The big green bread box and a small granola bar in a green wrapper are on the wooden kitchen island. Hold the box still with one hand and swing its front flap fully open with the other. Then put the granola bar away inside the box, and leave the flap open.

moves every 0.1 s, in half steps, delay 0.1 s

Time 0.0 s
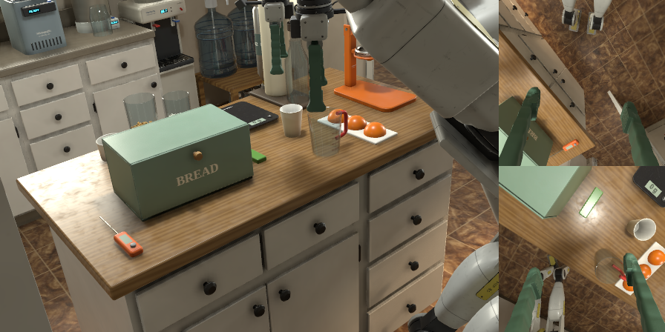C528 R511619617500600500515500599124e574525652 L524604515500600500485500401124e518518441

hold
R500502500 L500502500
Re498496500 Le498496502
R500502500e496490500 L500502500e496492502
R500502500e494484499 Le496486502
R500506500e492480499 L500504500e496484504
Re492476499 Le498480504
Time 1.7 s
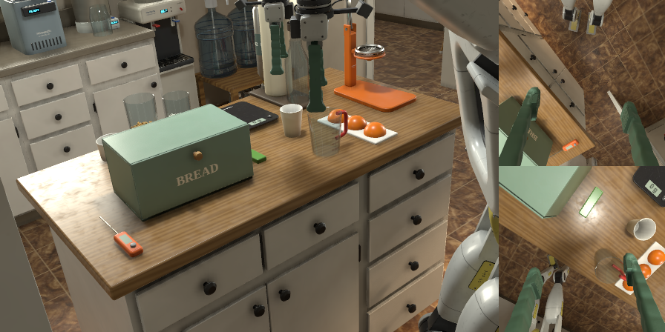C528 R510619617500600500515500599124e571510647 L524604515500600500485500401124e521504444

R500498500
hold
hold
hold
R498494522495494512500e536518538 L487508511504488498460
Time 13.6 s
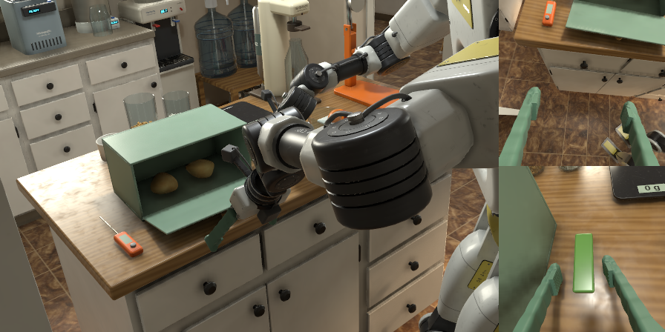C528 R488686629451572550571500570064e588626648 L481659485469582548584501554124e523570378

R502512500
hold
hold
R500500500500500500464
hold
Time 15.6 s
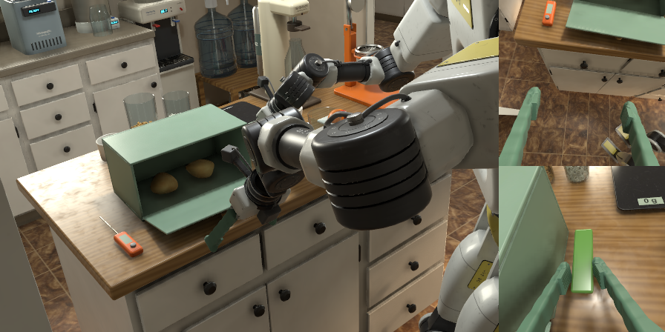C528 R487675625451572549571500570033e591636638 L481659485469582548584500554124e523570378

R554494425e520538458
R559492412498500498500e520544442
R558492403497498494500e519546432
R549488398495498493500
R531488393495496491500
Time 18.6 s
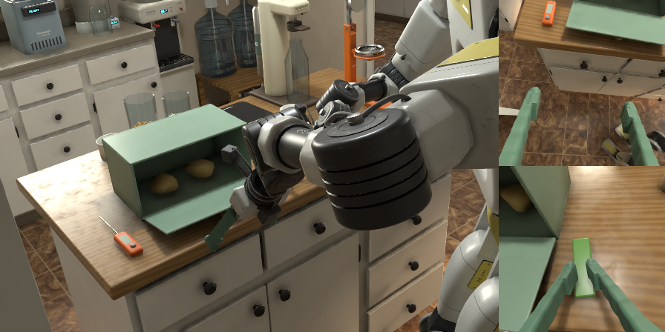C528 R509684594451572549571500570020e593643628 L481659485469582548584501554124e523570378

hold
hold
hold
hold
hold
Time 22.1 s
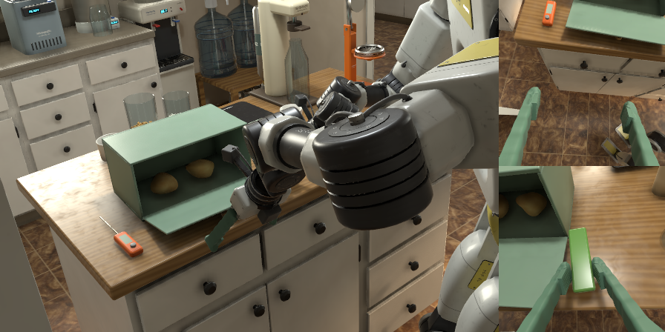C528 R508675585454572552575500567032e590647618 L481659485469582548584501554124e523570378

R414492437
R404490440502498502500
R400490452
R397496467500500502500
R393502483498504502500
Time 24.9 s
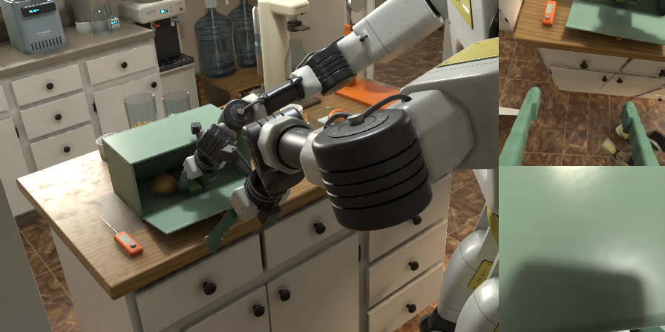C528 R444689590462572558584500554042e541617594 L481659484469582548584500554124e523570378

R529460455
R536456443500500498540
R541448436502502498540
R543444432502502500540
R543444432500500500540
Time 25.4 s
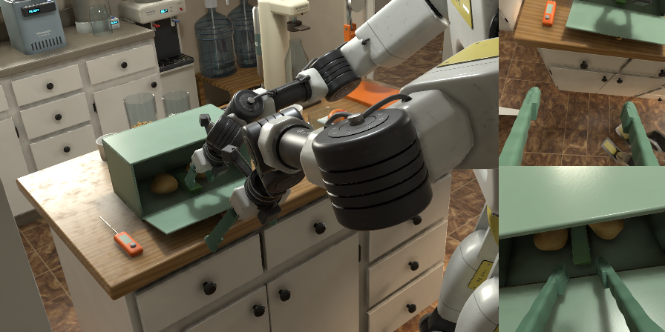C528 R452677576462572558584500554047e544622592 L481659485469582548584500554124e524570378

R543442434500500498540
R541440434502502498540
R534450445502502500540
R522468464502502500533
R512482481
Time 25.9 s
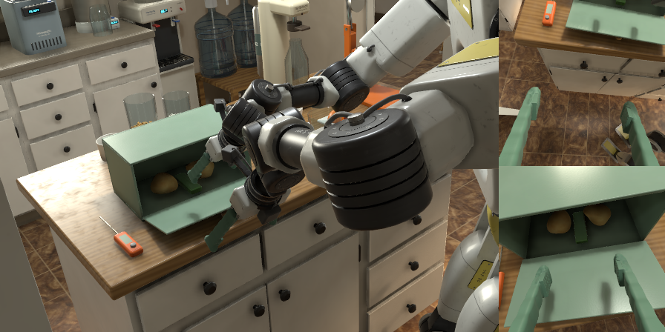C528 R463662559462572558584501554104e548626584 L481659484469582548584500554124e523570378

R507484487
R507482487e496496496
R510482485e493490511
R507490489e492490517
hold
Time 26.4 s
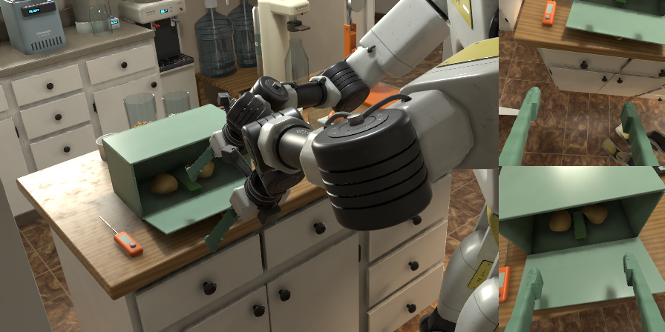C528 R466658555463572559584500554124e547625582 L481659484469582548584500554124e524570378

hold
hold
hold
hold
hold
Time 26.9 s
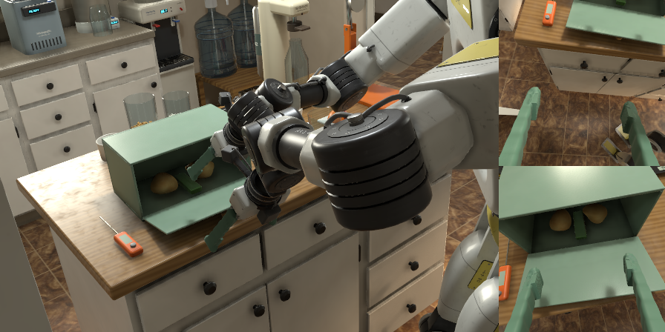C528 R467657554463572559584500554124e546624583 L481659484469582548584501554124e523570378

hold
hold
hold
hold
hold
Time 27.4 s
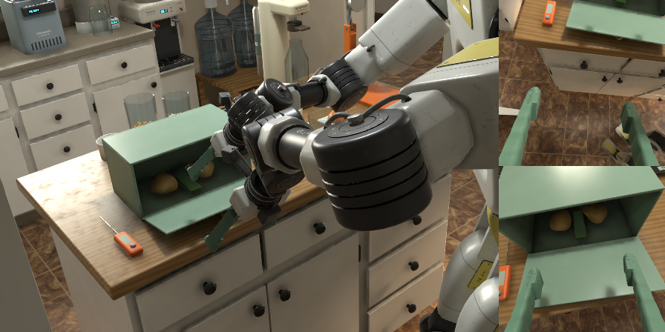C528 R467657554463572559584500554124e546625583 L481659484469582548584500554124e523570378

done
